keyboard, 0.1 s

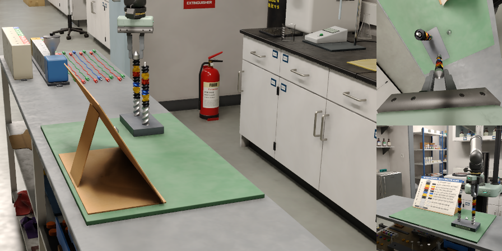R -162 417 1960, 0 100 1, -100 0 -1, 23. Base. Camera 661, 0 32 95, 100 -1 0

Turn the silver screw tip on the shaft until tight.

> e12 x23
